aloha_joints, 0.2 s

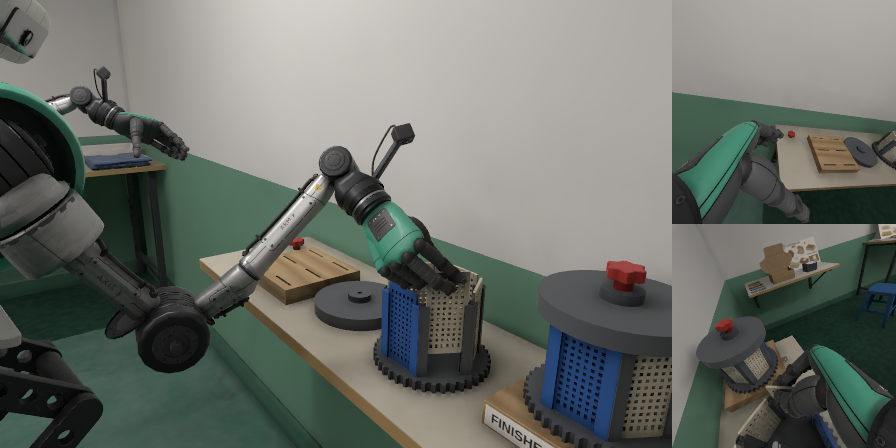R joints 40 7 20 105 -55 -100 107, 498 -543 162, 54 -51 -68, -74 -67 -8, 0, tips 15 37 124, 23 51 126, 6 54 124, -10 43 56, -22 41 51. L joints -14 81 39 121 112 -51 39, 473 242 262, -1 -76 -64, -100 0 2, 96, tips 15 12 123, 21 -106 124, 4 -106 125, -13 -107 122, -28 -104 102. Torso joints 191. Base. Camera -35 -868 413, 67 69 -28, 71 -70 -1
[-0.240, 1.414, 0.675, 2.108, 1.948, -0.899, 0.689, 1.00, 0.015, 0.012, 0.123, 0.021, -0.106, 0.124, 0.004, -0.106, 0.125, -0.013, -0.107, 0.122, -0.028, -0.104, 0.102, 0.697, 0.116, 0.342, 1.827, -0.952, -1.753, 1.873, 0.00, 0.015, 0.037, 0.124, 0.023, 0.051, 0.126, 0.006, 0.054, 0.124, -0.010, 0.043, 0.056, -0.022, 0.041, 0.051, 0.191, 0.000, 0.000, 0.000]

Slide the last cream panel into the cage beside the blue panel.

[-0.240, 1.414, 0.675, 2.108, 1.948, -0.899, 0.688, 1.00, 0.015, 0.012, 0.123, 0.021, -0.106, 0.124, 0.004, -0.106, 0.125, -0.013, -0.107, 0.122, -0.028, -0.104, 0.102, 0.648, 0.105, 0.346, 1.814, -0.938, -1.719, 1.925, 0.00, 0.017, 0.048, 0.121, 0.023, 0.049, 0.125, 0.006, 0.050, 0.123, -0.010, 0.042, 0.056, -0.021, 0.041, 0.051, 0.191, 0.000, 0.000, 0.000]
